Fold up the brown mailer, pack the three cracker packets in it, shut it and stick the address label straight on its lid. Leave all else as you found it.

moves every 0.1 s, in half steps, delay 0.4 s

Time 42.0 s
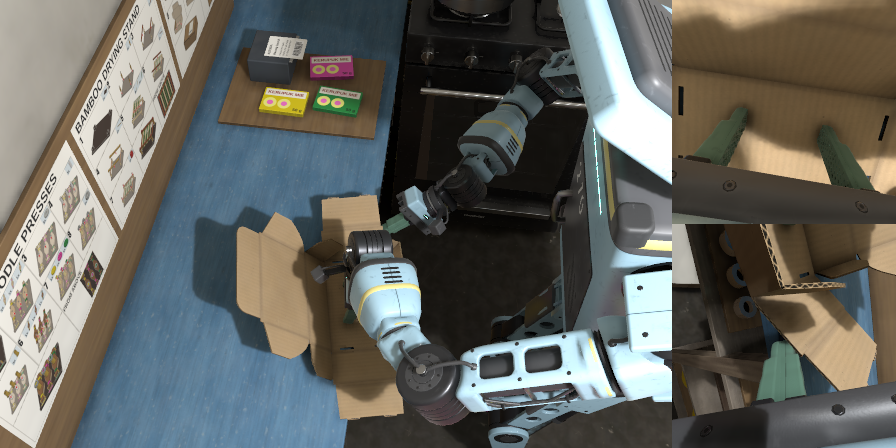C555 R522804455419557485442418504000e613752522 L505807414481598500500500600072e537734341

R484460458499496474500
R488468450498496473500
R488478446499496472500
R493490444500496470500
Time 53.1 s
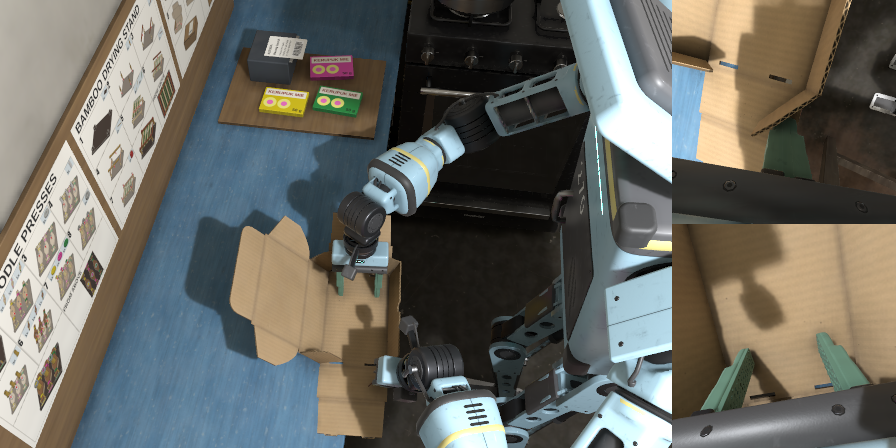C555 R510806418498597474400499506065e569747484 L520800370468592524594533496000e563736286

L506506542502500494500
L514510538504502495500
L517514533504502495500
L513512520502500494500
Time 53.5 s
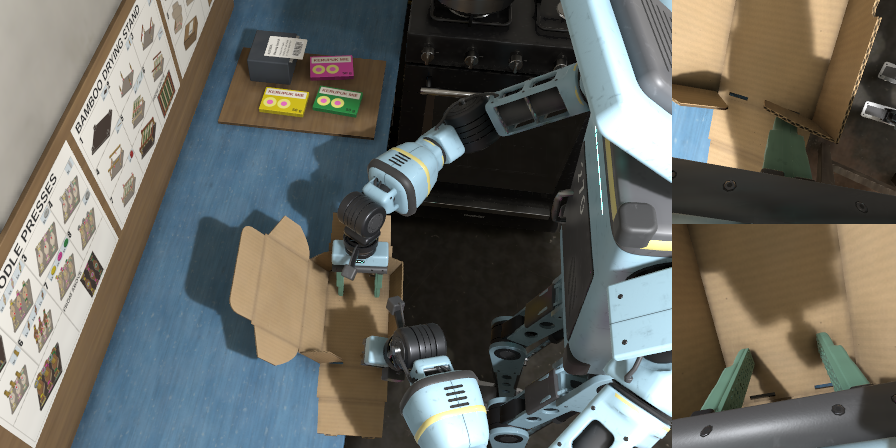C555 R510806418498597474400499506065e569747484 L518798380473593526596529496000e558739293

L506506509
L499502502500500500500
hold
hold
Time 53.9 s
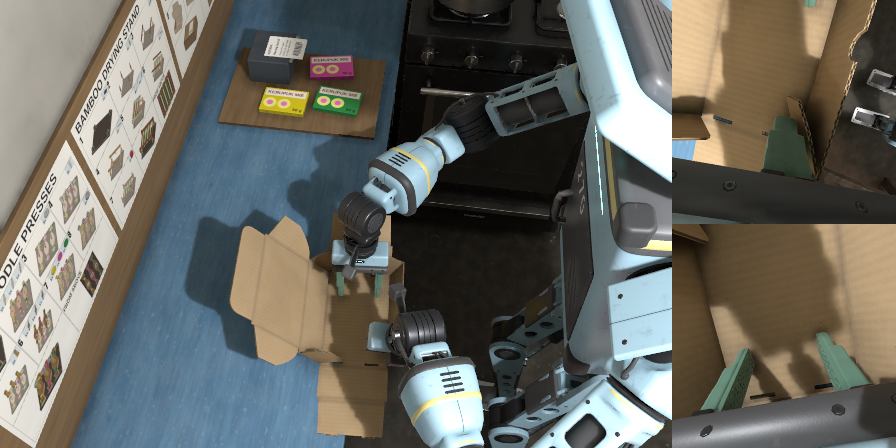C555 R510806418498597474400499506065e569747484 L521800387477593528597525496000e557742297

L490494487496500499500
L479484471487498500500
L474482452489496501500
L481490435494498501500
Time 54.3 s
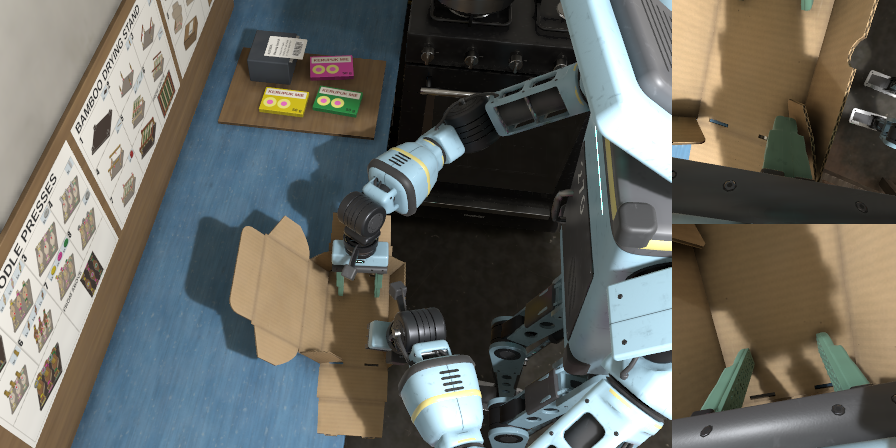C555 R510806418498597474400499506065e569747484 L521800387476593528597526496000e557742298

L497504428499498514500
L518520431500496536500
L535528444499496547500
L545526464499496547500
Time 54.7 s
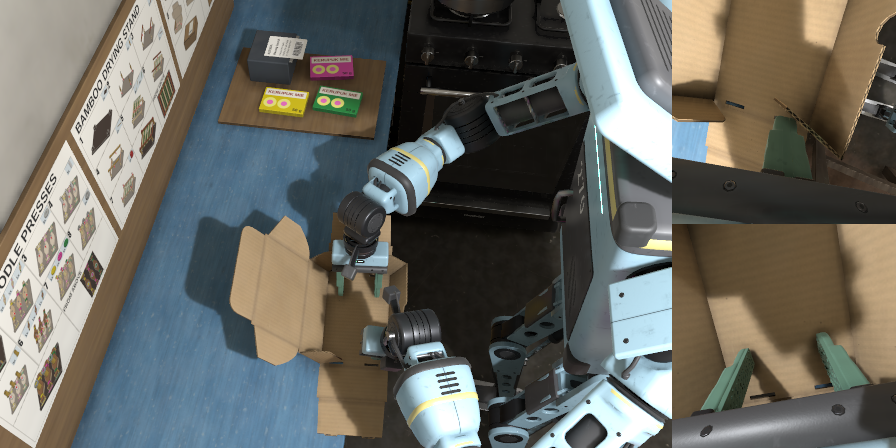C555 R510806418498596474400499506065e569747484 L517797375474594522596528496000e557738293

L550524478500496546500
L543530487500494546500
L528542493499494547500e554548511
L511552499499496544500
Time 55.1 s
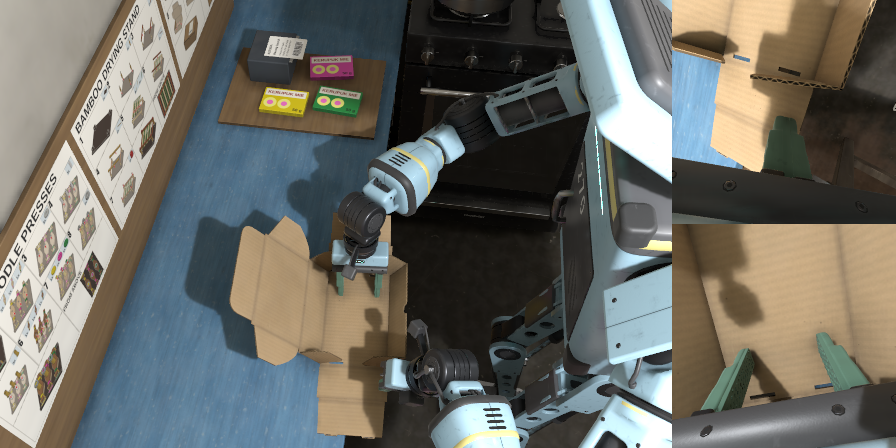C555 R510806418498597474400499506065e569747484 L525803364444581521582557499000e572739281

L486552505499498534500
L461542508500498523500
L440522507499498512500
L434500505
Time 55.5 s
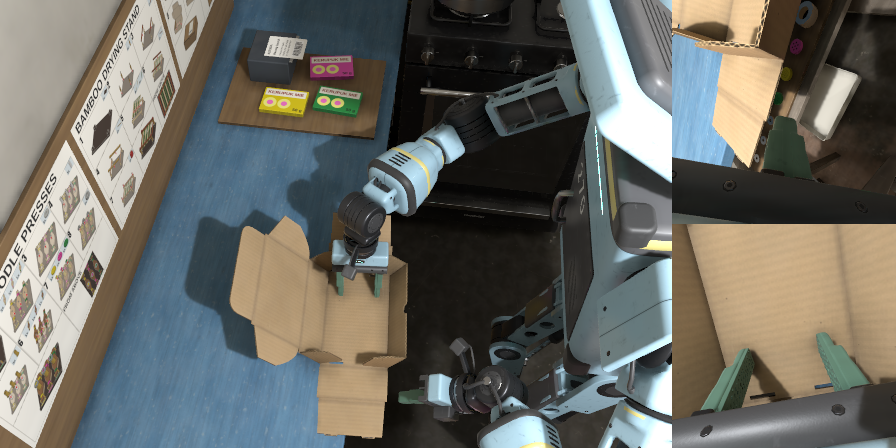C555 R510806418498597474400499506065e569747484 L531811363423561518562578502000e584748282

L448478498
L472464497
R506526502 L484452498501500496500
L490446503500500490500e478470483
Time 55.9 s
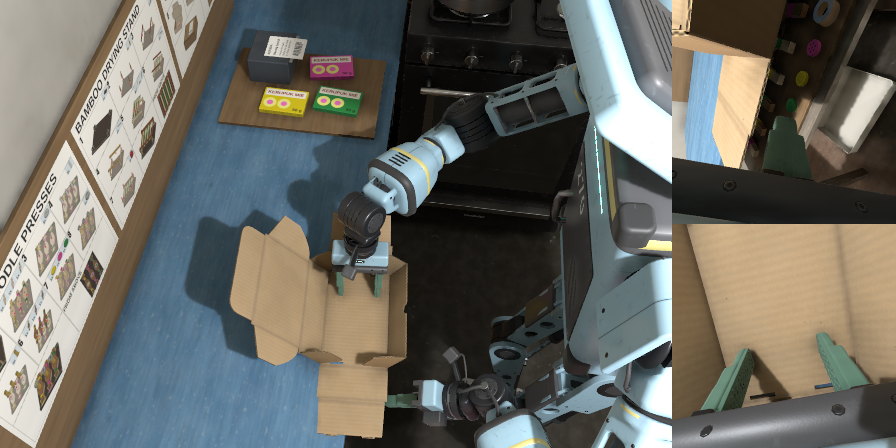C555 R510806418498597474400499506065e569747484 L520815364416552517553585502000e583753288

L493440515501502483500e467468487
L497440528501502476500
L500450543501504473500
L501462551502504471500
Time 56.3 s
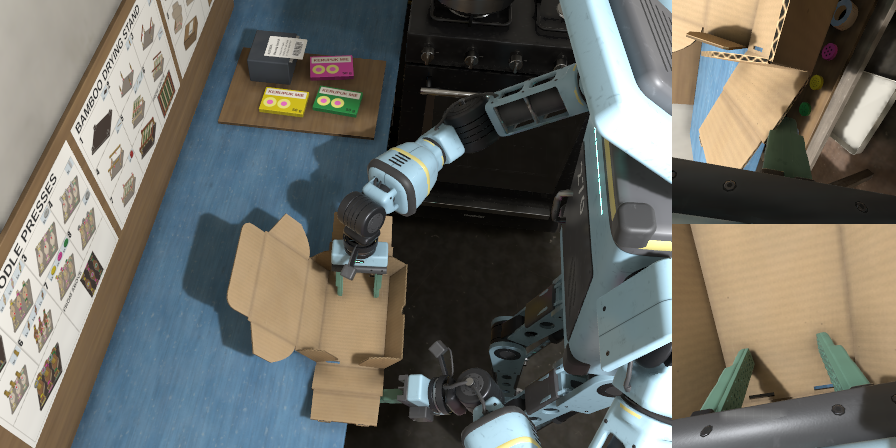C555 R510806418497596474400499507065e569747484 L517806365419556517557582502000e579748285

L500474556502504471500
L502488557501504473500
L501498558502504471500
L502504554502504474500
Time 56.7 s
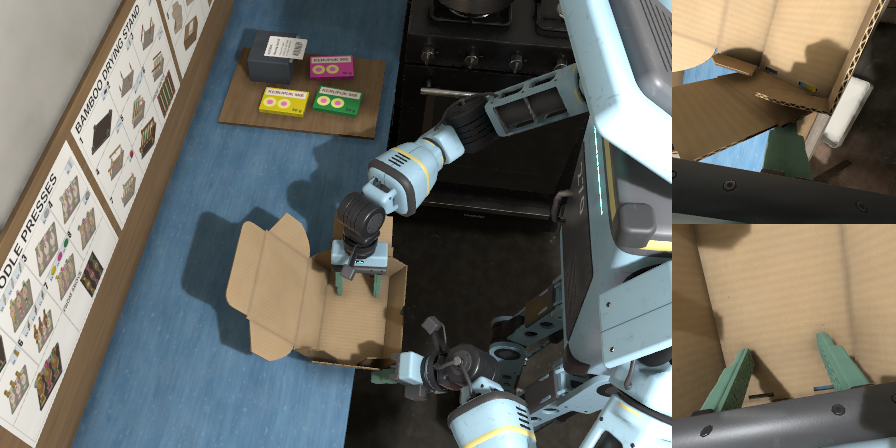C555 R509806418497596474400499507065e569747484 L517796372431570519571570501000e571745287

L500500540504504485500
L499498524
hold
hold
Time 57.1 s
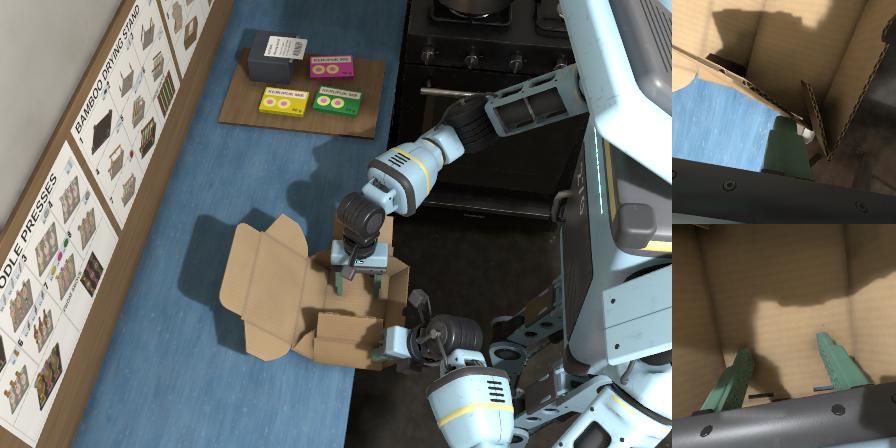C555 R509806418497597474400499506065e569747484 L518796382447583519584554499000e563747296

hold
hold
hold
hold
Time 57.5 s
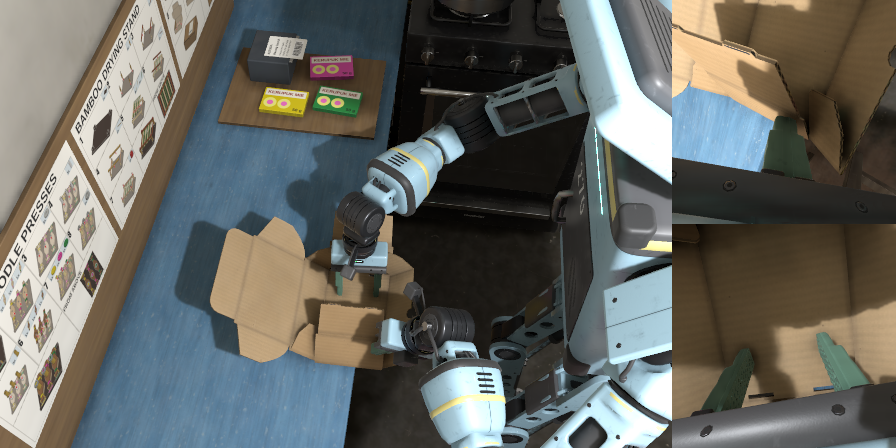C555 R510806418498597474400499506065e569747484 L518796383449584520585552499000e562747297

hold
hold
L500498510
hold
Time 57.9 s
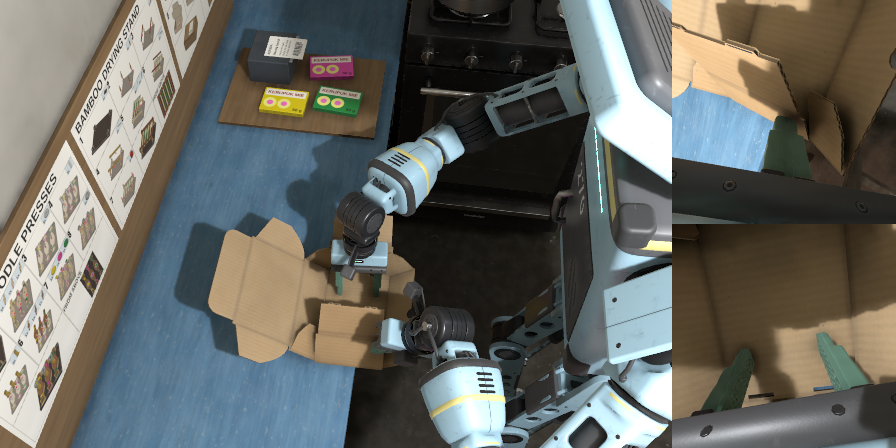C555 R510806418498597474400499506065e569747484 L518796383449584520585552499000e562747297

L494496495504502505500
R506524502 L483492467503508515500
R504524501 L483498439501508521500
L499514429499504517500
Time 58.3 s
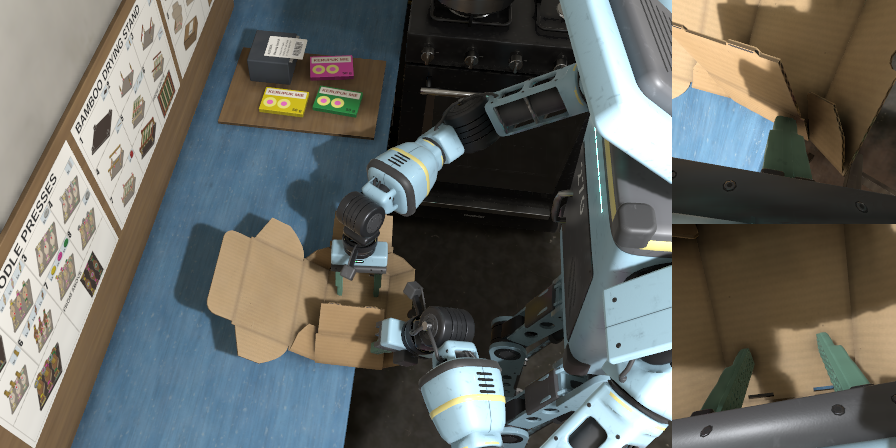C555 R510806418498597474400499506065e569747484 L517796383449583521585553499000e562747297

L526510439501502506500e534468446
L555486464500502487500
L553460493498502473500
L521448519496502466500
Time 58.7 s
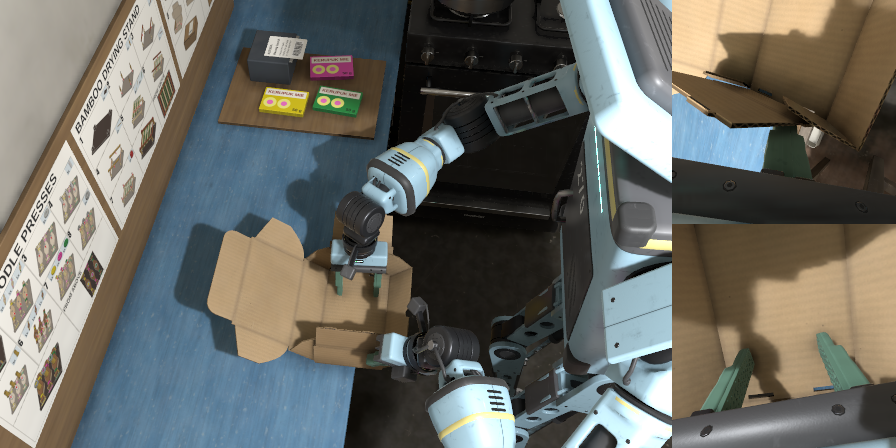C555 R510806418498597474400499506065e569747484 L516796373440577523578562496000e568742286

L487448533492502461500
L466456537487502457500
L453466532483502459500
L442480523480500460500
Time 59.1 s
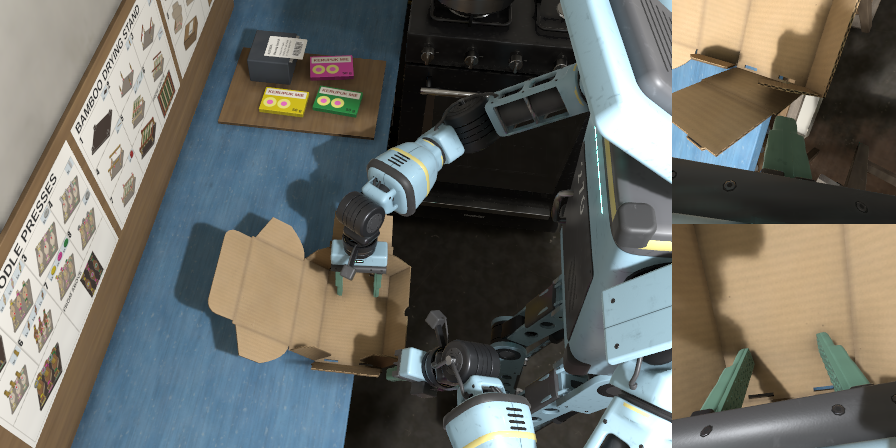C555 R510806418498597474400499506065e569747484 L525789370452585523586550494000e567736282

L435490519479500461500
L429496517478500463500
L443498512482500471500
L471500505
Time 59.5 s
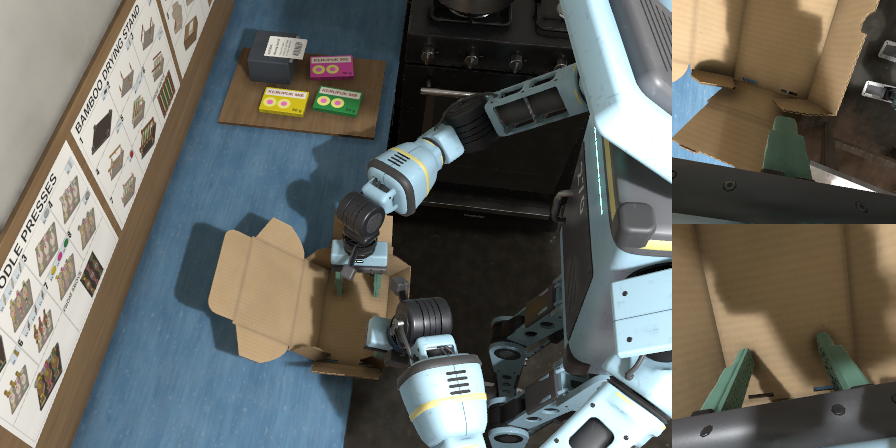C555 R510806418498597474400499506065e569747484 L516782376480597512597521489000e551733296

hold
hold
L497502500
L497502500500500500540
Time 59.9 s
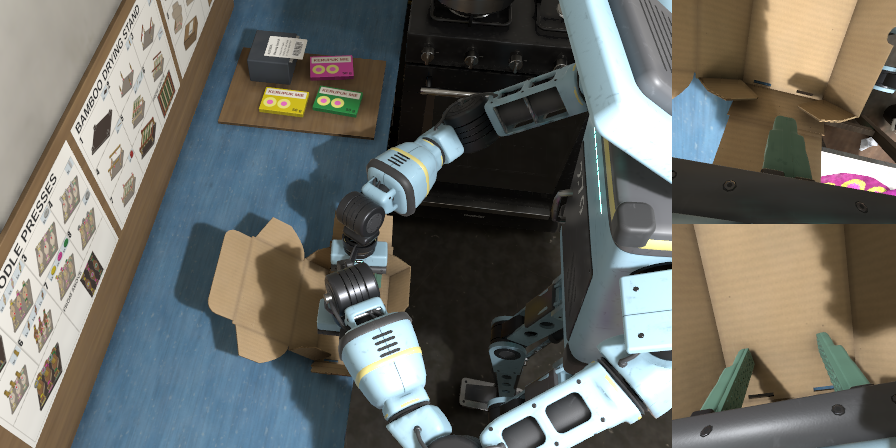C555 R510806418498597474400499506065e569747484 L505781379500600500599500488000e541730311

L497502500500500500540
L497502500500500500540
L497502500500500500540
L498500499500500500540
